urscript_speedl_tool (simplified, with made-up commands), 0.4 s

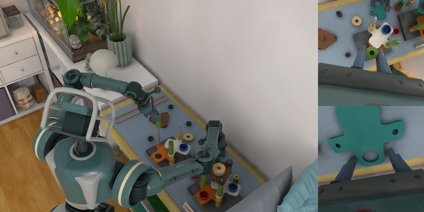R 268 1456 1219, 17 98 11, -55 0 83, 77. L -44 1192 1212, 50 87 3, 7 0 -100, 24. Base. Camera 1480, -2 68 73, 100 3 0

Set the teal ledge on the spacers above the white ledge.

right: speedl(in_tool([0.000, 0.000, 0.000, 0.00, 0.00, 0.00]), a=5)
right: rq_move(89)
left: speedl(in_tool([-0.031, 0.000, 0.055, 0.00, 0.00, 0.00]), a=5)
left: rq_move(209)
set_base([0.000, 0.000, 0.000])
